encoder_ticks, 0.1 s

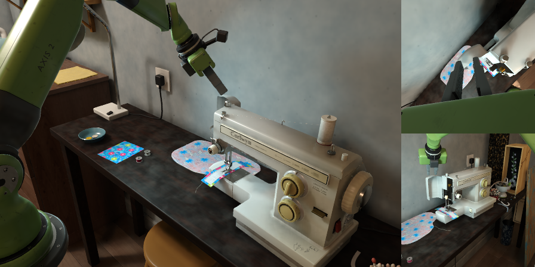R joints -61 38 78 156 -54 -91, 365 444 274, 57 10 -81, 17 -98 0, 22. Camera 301 -376 577, 0 89 -46, 100 -1 0
1351,2482,2940,3820,1431,1008,22

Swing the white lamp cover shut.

1366,2553,2821,3795,1418,992,22
